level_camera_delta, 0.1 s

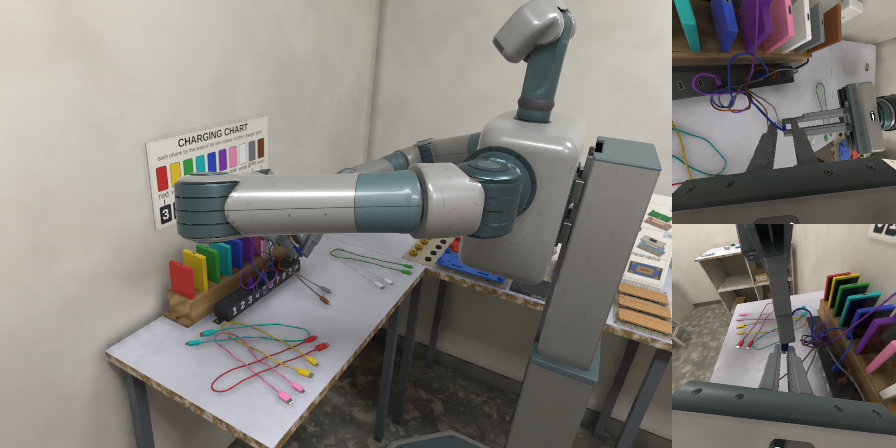R -56 588 1108, -42 56 -71, -74 24 62, 11. L -77 565 1090, 28 82 49, 41 -57 71, 26. Base. Camera 733, 2 41 91, 100 -6 0

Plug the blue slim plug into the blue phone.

R500500500500500500489 L503499497500500500500 B500500500
